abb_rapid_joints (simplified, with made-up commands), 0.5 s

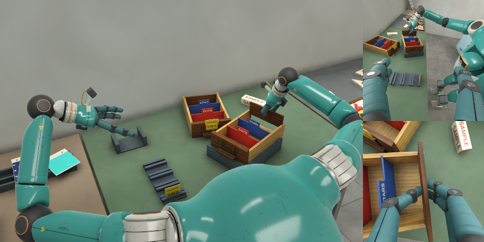R joints 48 72 -19 88 -110 82 -91, 567 -457 133, 40 1 -92, 29 -95 12, 1, tips 0 -8 143, 12 9 147, -12 10 147. L joints 61 57 -4 95 -56 92 -123, 448 170 362, -7 -89 -45, -99 2 12, 126, tips 0 75 145, 12 -74 147, -12 -74 147. Torso joints 466. Base. Camera -421 349 970, 75 -32 -57, -41 -91 -3
T_ROB_R: MoveAbsJ [48.0,72.2,-19.1,87.7,-110.2,81.5,-90.6], v10, fine, tool0;
T_ROB_R: g_MoveTo 0.8;
T_ROB_R: Set_thumb [0.0,-8.4,142.9];
T_ROB_R: Set_index [11.5,9.4,146.6];
T_ROB_R: Set_middle [-11.5,9.5,146.7];
T_ROB_L: MoveAbsJ [61.1,57.3,-3.7,94.9,-55.9,92.0,-122.9], v10, fine, tool0;
T_ROB_L: g_MoveTo 126.1;
T_ROB_L: Set_thumb [0.0,75.1,145.4];
T_ROB_L: Set_index [11.5,-74.1,146.5];
T_ROB_L: Set_middle [-11.5,-74.1,146.5];
Set_torso [465.5];
Set_base [0.0,0.0,0.0];

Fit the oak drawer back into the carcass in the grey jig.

T_ROB_R: MoveAbsJ [46.1,71.1,-19.9,87.4,-111.4,78.9,-90.7], v50, fine, tool0;
T_ROB_R: g_MoveTo 0.0;
T_ROB_R: Set_thumb [0.0,15.4,129.2];
T_ROB_R: Set_index [11.5,-13.6,134.7];
T_ROB_R: Set_middle [-11.5,-13.6,134.8];
Set_base [0.1,0.0,0.0];
